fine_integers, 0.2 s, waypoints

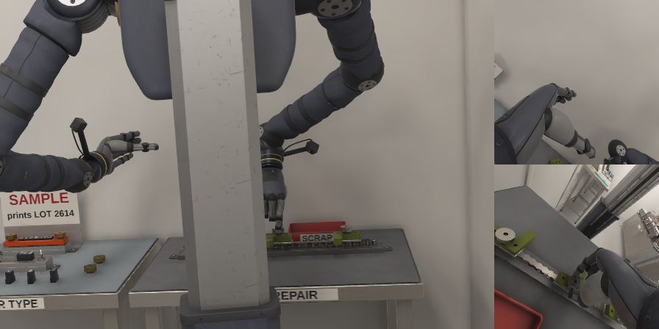R 413 -134 63, 0 1 -100, -99 12 0, 11, tips 16 29 124, 16 65 125, 6 45 63, -10 42 56, -22 42 51. L 457 158 277, 39 -92 6, -91 -40 -11, 96, tips 15 12 123, 21 -106 124, 4 -106 125, -13 -107 122, -28 -104 102. Camera -1419 21 527, 98 -5 -17, -6 -100 -6
41271,-13355,6324,-20739,23488,77,1063,1629,2929,12368,1550,6477,12479,619,4508,6302,-981,4220,5607,-2178,4157,5112,45659,15832,27743,14179,-10546,16167,9600,1501,1195,12310,2112,-10563,12425,396,-10616,12531,-1257,-10692,12153,-2815,-10436,10223

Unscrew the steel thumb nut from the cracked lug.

41352,-13211,6404,-23046,21354,8,0,1624,3086,12318,1598,6288,12433,615,4442,6357,-986,4277,5591,-2144,4160,5118,45649,15862,27771,14178,-10543,16170,9600,1501,1195,12310,2112,-10563,12425,396,-10616,12531,-1257,-10692,12153,-2815,-10435,10223
